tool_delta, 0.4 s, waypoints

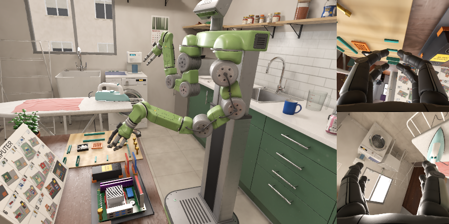R -124 143 1652, -45 62 65, -54 39 -74, 126, tips 18 -74 147, 18 74 147, -18 74 147, -18 -74 147. L -271 533 933, -61 79 -3, 24 15 -96, 17, tips 18 17 147, 18 -16 147, -18 -16 147, -18 17 147. Base. Camera 1381, 1 34 94, 100 -4 0

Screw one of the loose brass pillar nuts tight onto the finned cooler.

R499501501500500500500t500500500m500500500r500500500 L545442485466527450501t500500500i500500500m500500500r500500500 B500500500
